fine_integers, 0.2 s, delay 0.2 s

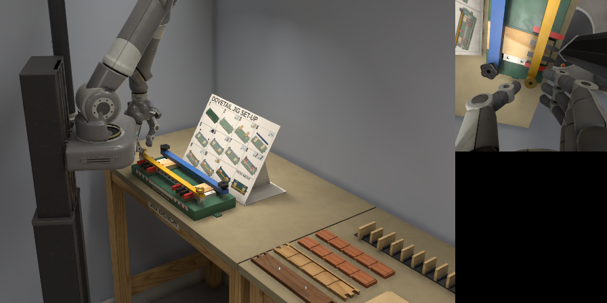R 174 322 126, 0 0 -100, -74 -67 0, 40, tips 0 -33 176, 30 30 178, 0 31 178, -30 30 178. Base. Camera 268 -1865 1053, 9 91 -40, 99 -10 0
17352,32226,12600,28725,-12681,-30,4028,0,-3291,17585,3034,3010,17783,0,3067,17765,-3034,3034,17762,0,0,0

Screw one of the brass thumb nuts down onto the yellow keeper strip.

17367,32248,12096,28719,-12718,-31,4067,0,-3310,17537,3034,3047,17792,0,3099,17770,-3034,3071,17771,-2,0,-2
